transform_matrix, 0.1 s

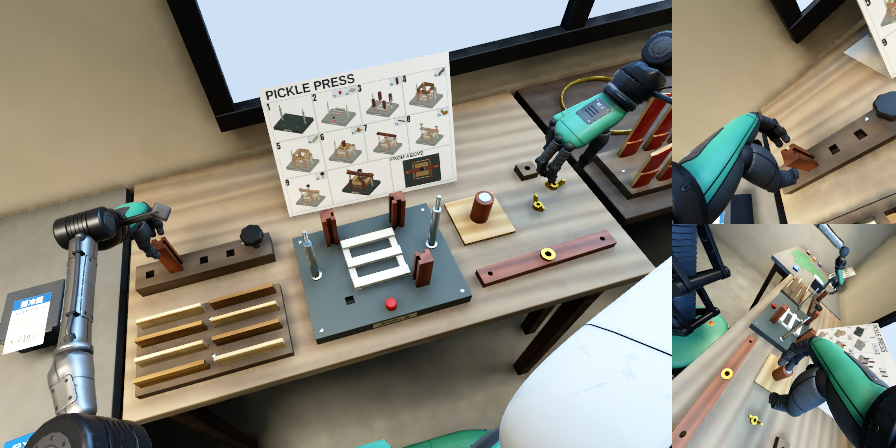R 494 -296 197, 0 0 -100, -4 100 0, 43, tips 15 18 125, 24 76 126, 6 76 126, -10 40 66, -22 39 60. L 617 486 136, 0 0 -100, -100 -1 0, 41, tips 15 -19 125, 23 -74 125, 6 -75 126, -10 -40 66, -21 -39 60. Base. Camera 70 183 796, 59 -6 -81, -24 -97 -10
right matrix: -0.999 -0.041 -0.002 0.494 -0.041 0.999 0.002 -0.296 0.002 0.002 -1.000 0.197; gripper: 0.043; thumb: 0.015 0.018 0.125; index: 0.024 0.076 0.126; middle: 0.006 0.076 0.126; ring: -0.010 0.040 0.066; little: -0.022 0.039 0.060
left matrix: 0.007 -1.000 -0.004 0.617 -1.000 -0.007 0.002 0.486 -0.002 0.004 -1.000 0.136; gripper: 0.041; thumb: 0.015 -0.019 0.125; index: 0.023 -0.074 0.125; middle: 0.006 -0.075 0.126; ring: -0.010 -0.040 0.066; little: -0.021 -0.039 0.060
base: 0.000 0.000 0.000

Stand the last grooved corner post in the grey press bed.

right matrix: -0.999 -0.041 -0.003 0.494 -0.041 0.999 0.002 -0.296 0.003 0.002 -1.000 0.197; little: -0.021 0.039 0.060
left matrix: 0.012 -1.000 -0.002 0.618 -1.000 -0.012 0.002 0.486 -0.002 0.002 -1.000 0.120; thumb: 0.015 -0.018 0.125; little: -0.021 -0.039 0.059
